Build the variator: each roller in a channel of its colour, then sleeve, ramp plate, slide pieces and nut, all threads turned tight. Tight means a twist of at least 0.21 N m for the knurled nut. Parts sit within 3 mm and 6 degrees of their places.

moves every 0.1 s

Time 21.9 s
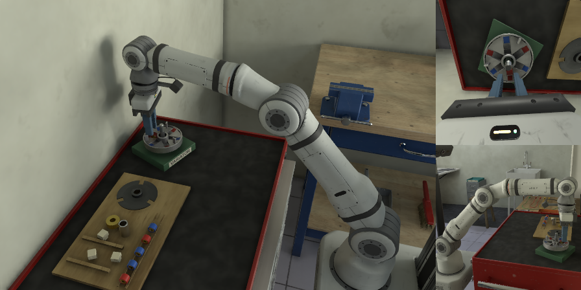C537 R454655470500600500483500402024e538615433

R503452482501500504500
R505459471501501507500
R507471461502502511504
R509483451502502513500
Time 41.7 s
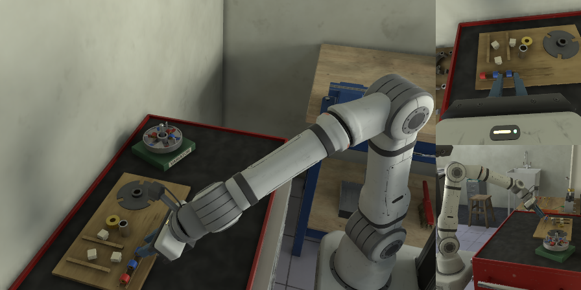C537 R461663376436574520530500595023e581591398

hold
hold
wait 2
R499503501
R496507502
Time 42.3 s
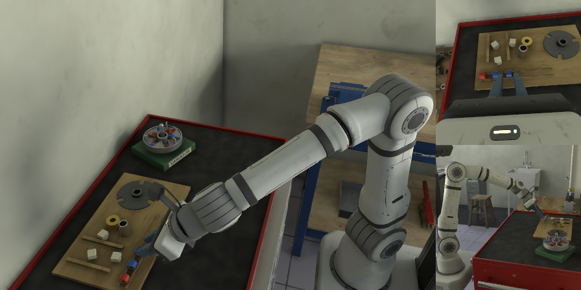C537 R461664377436574520530500595023e580592398

R494509503
R493510503
R493509503
R493508503
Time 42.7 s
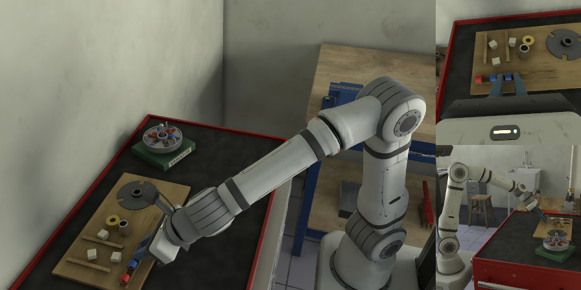C537 R458668378436574520530500595023e577592397

hold
R499501500
R500499500
R500500500500500500487
R499500500
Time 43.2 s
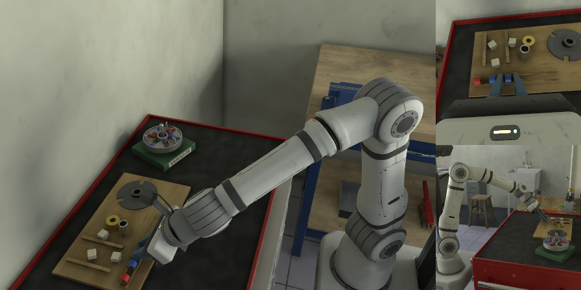C537 R457669378436574520530500595023e576593397

hold
R500500500
hold
hold
R500500500500500499496
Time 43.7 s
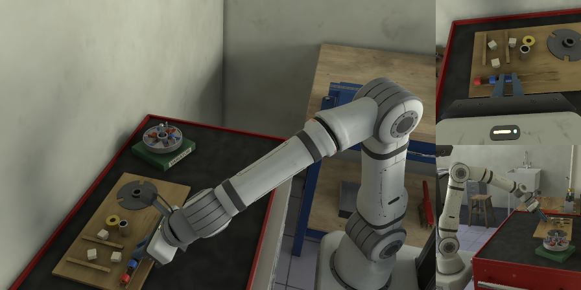C537 R457669378436574520530500595014e576593397

R500500500500500499505
hold
hold
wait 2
R500493501499501500500
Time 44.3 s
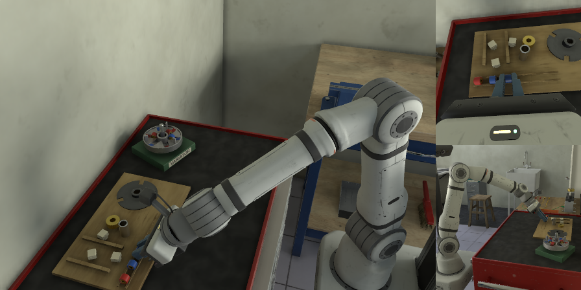C537 R457669378436574520530500595014e576593397

R500486505499502499500
R500476517499505497500
R500472530498508494500
R501470540497510492500
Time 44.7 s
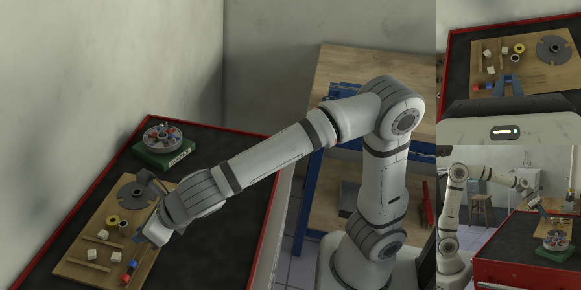C537 R457660385441578523536500593014e577592399

R501472545496512491500
R501475547496513491500
R500477548496513491500
R500479548495513491500
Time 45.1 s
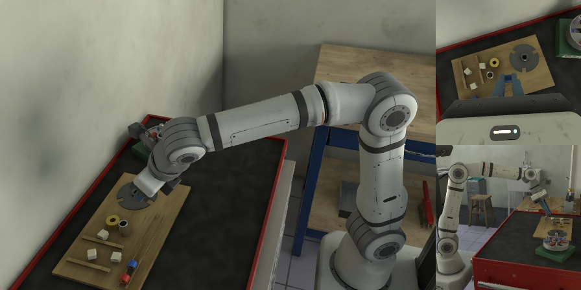C537 R458650404456586526552500585014e575592402

R501480549494513491500
R501482549494514492500
R501483550494514492500
R500486550494513492500
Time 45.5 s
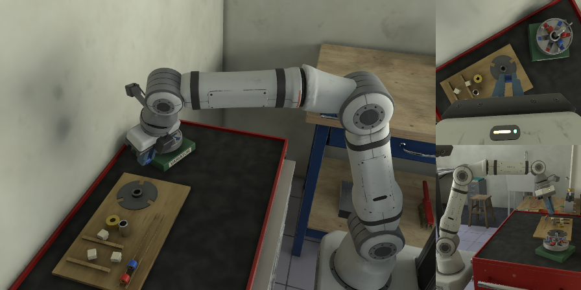C537 R458642422470592525566501575014e567595407

R500488550493513492500
R501490550492514493500
R501492551492514493500
R501496552492514493500
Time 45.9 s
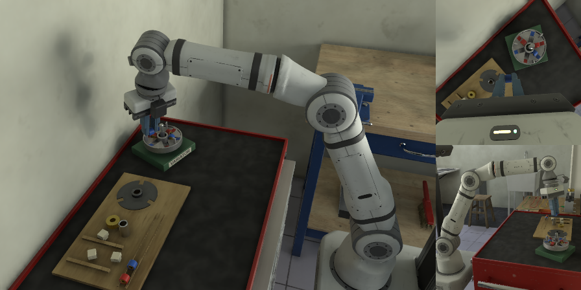C537 R459637446487598517581501559014e555601416

R500502551491514494500
R501509549491513495500
R501516547491512495500
R501526538493510496500
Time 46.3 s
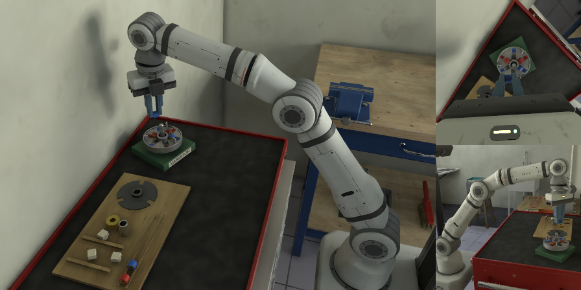C537 R459640467497600505591500542014e542611430

R500533529495508497500
R501530515497505499500
R500525507
R501514501
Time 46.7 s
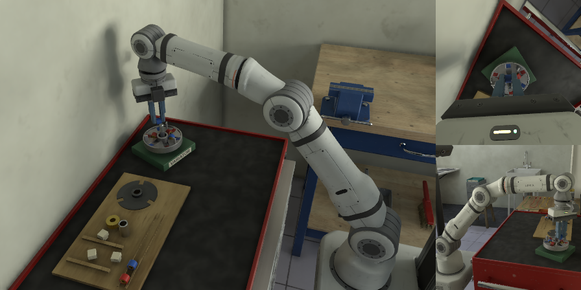C537 R459652475500600500594500535014e541614435

R501505500500500500500
R500501500
hold
hold
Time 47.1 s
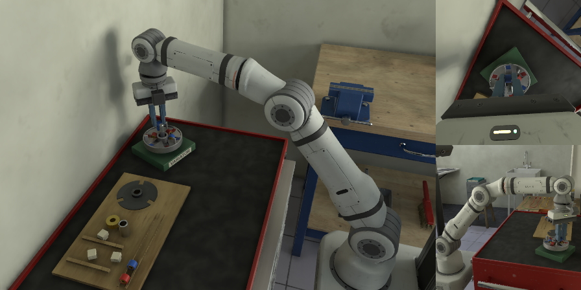C537 R459654475500600500594500534014e541614435

R500500500
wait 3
R501504500
R501508501
R501509501
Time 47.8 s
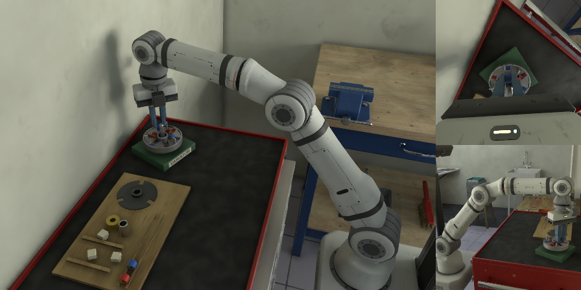C537 R460656476500600500594500535014e541613435

R500509500
R500509500
R500508500
R500505500
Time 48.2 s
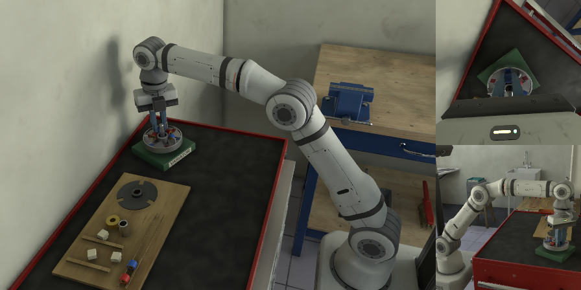C537 R459660476500600500594500535014e542613435

hold
R500500500
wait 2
R500500500500500500510
hold
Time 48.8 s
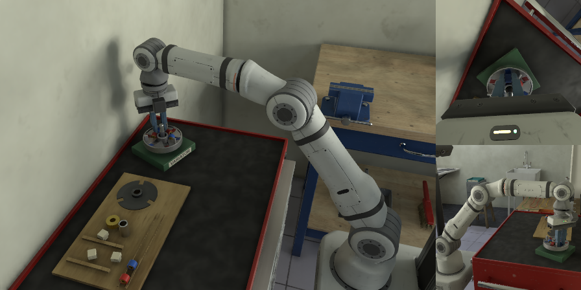C537 R459661476500600500594500535015e542613435

R500494500
R503484501
R503469496501499500500
R503457486503496501493
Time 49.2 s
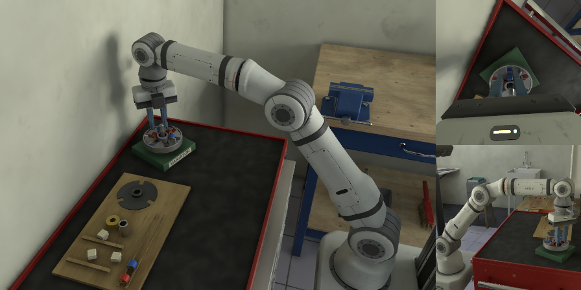C537 R459655475500600500594500535024e541613435

R502458472506493502500
R500469459508491503500
R500480451509489504500
R501488448509487505507
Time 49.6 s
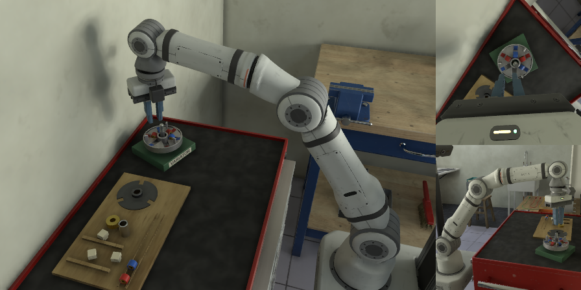C537 R459641460495599510588500547016e547606424

R501494447509486506500
R500498446508487506500
R501500445508487506500
R500503445508487507500
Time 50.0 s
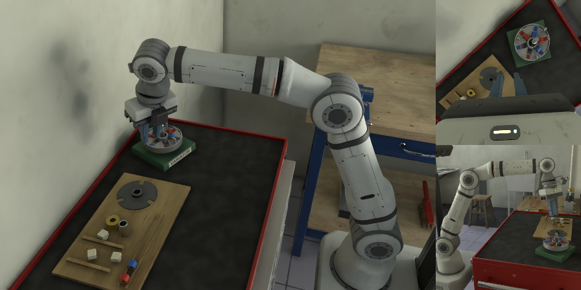C537 R459640437484596521578500563023e560598411

R501505445507487508500
R501507446507487508500
R500509446507486508500
R500511446506486508500
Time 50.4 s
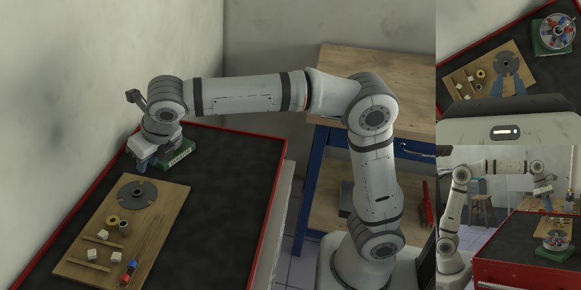C537 R459643414468591527564500577023e570594404

R501513446505487509500
R501514446505487509500
R500516446505487509500
R500519448505487509500
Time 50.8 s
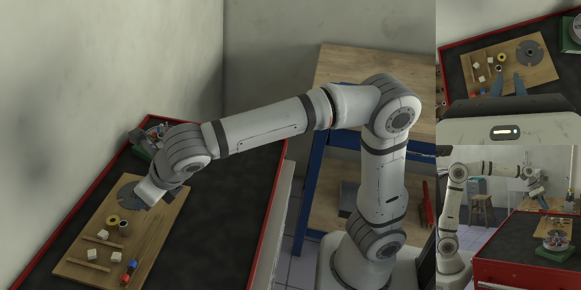C537 R459649391451583527548500588023e577592399

R500522450504488509500
R500524453503488509500
R500525463502490507500
R501524476501494504500
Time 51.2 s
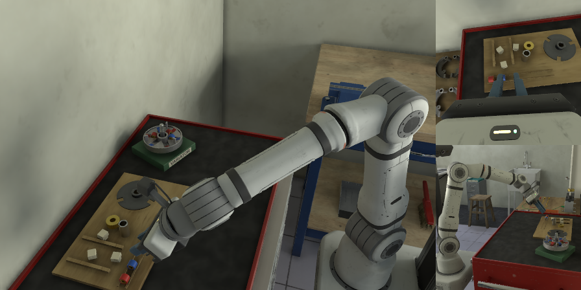C537 R459658373439576523534500594023e578592396

R501518487500497502500
R500509495
R500502499
hold
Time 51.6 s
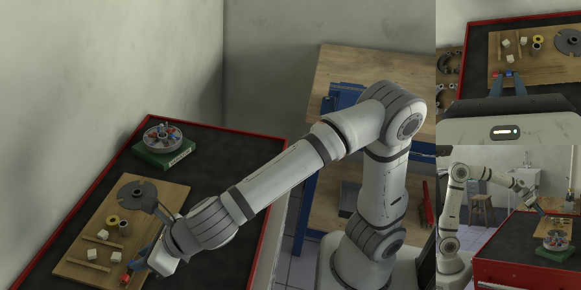C537 R459664368436574521531500595023e577593395

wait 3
R500500500
hold
hold
R497503502
R495506503
R493508503
